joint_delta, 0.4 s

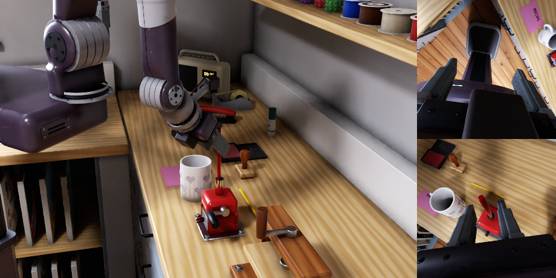R joints 94 8 53 117 93 45 2, 200 -434 210, 70 -11 -71, -16 -99 0, 36. L joints -41 1 5 118 0 55 41, 286 -5 399, 0 0 -100, 0 -100 0, 94. Torso joints 871. Camera -677 -944 645, 79 48 -38, 52 -86 0

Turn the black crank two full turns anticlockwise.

R533499497506473499491506
